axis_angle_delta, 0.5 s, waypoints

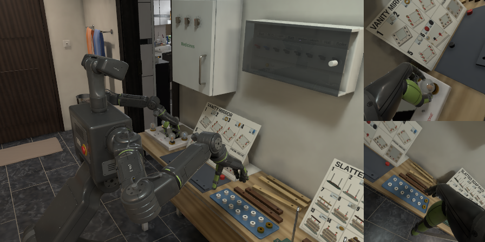R 321 -442 207, -1 0 -100, 100 -1 -1, 96, tips 15 -12 123, 21 106 124, 4 106 125, -13 107 122, -28 104 102. L 507 236 82, 0 1 -100, -85 52 1, 24, tips 16 -20 124, 15 -73 125, 7 -45 62, -10 -43 56, -22 -42 51. Base. Camera -329 -1118 831, 51 77 -38, 83 -56 0

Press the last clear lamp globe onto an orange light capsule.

right position: 0.0 0.0 0.0; rotation: -0.34 0.94 -0.05 0.1; thumb: 0.0 0.0 0.0
left position: 0.0 0.0 -1.3; rotation: -0.48 -0.77 0.42 0.1; gripper: 0.9; thumb: 0.1 -1.1 -0.2; index: 0.2 1.0 -0.1; middle: 0.0 0.0 0.0; ring: 0.0 0.0 0.0; little: 0.1 0.0 0.1
base: 0.0 0.0 0.0
